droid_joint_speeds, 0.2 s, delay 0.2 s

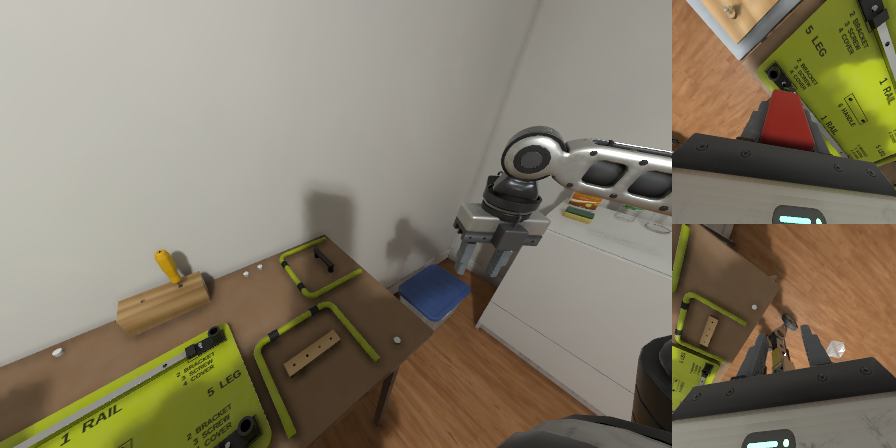R joints 66 101 -57 128 99 -94 59, 278 -401 266, 0 0 -100, -52 -85 -1, 46. L joints 77 116 -89 128 -93 78 -118, 217 458 177, 0 1 -100, 76 -65 -1, 42. Torso joints 468. Base. Head -25 34. Camera 120 -39 561, 75 -36 -55, -43 -90 0

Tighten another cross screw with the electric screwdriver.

[0.00, 0.00, 0.00, 0.00, 0.00, 0.00, 0.00, 0.58, 0.00, 0.00, 0.00, 0.00, 0.00, 0.00, 0.00, 0.99, 0.000, 0.000, 0.000, 0.00, 0.00, 0.00]
